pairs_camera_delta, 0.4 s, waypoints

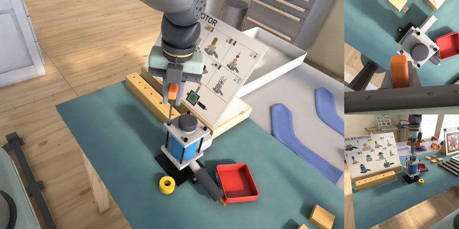R 0 -38 581, -9 71 70, 99 15 -2, 19. Camera 1474, 9 -70 -71

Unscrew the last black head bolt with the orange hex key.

position x=+2 y=+0 z=+1 rotation rx=+5.1 ry=-36.4 rz=-36.6 grip=-19
